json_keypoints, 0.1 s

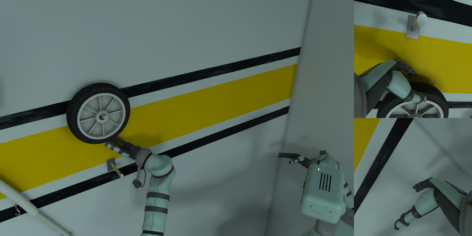R 405 -355 1387, 42 90 9, 89 -39 -25, 81, tips 13 -10 103, 18 89 104, 3 90 105. L 523 468 1708, 34 78 53, -94 29 19, 55, tips 13 -6 105, 18 -73 106, 4 -73 105. Camera -312 751 2251, 73 -49 -47, -55 -83 0
{"right": {"points": [354.1, -463.1, 1376.6, 360.4, -335.2, 1399.9, 449.5, -374.6, 1374.9], "thumb": [12.6, -10.3, 103.3], "index": [17.8, 89.0, 104.3], "middle": [3.4, 89.6, 105.3]}, "left": {"points": [482.2, 374.9, 1645.2, 488.1, 478.9, 1715.7, 558.7, 457.5, 1701.3], "thumb": [12.8, -5.5, 104.7], "index": [17.7, -73.1, 105.6], "middle": [3.5, -73.4, 105.3]}}

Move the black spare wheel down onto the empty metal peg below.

{"right": {"points": [353.7, -462.8, 1376.8, 359.9, -334.9, 1400.0, 449.0, -374.3, 1375.2]}, "left": {"points": [484.0, 384.9, 1653.3, 487.0, 488.8, 1724.1, 558.7, 468.5, 1710.4], "thumb": [12.9, -5.7, 104.7], "index": [17.7, -73.3, 105.6], "middle": [3.5, -73.9, 105.3]}}
